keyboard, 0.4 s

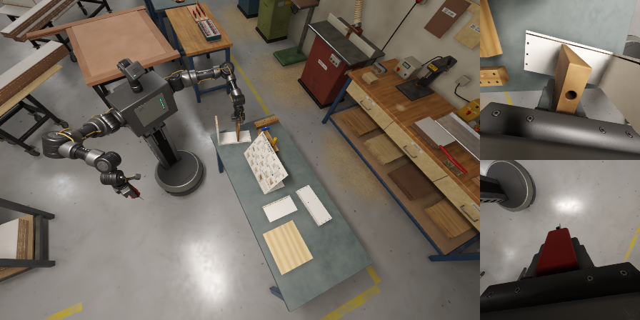R -557 1079 371, 0 100 1, 63 1 -78, 42. L 31 1381 1098, 0 100 0, -99 0 -14, 21. Base. Camera 1575, 3 88 48, 100 -4 0

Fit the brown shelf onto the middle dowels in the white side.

R> x10
